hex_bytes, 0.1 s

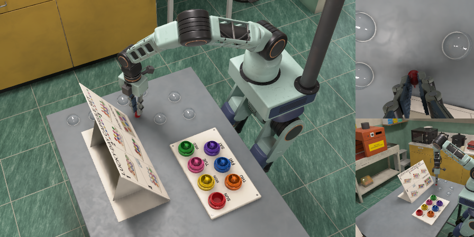R -166 1316 1102, 1 100 -1, 83 -1 -56, 14. Base. Camera 2160, 0 78 62, 100 0 0

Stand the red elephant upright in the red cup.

8008017B4800800800F0D800800800
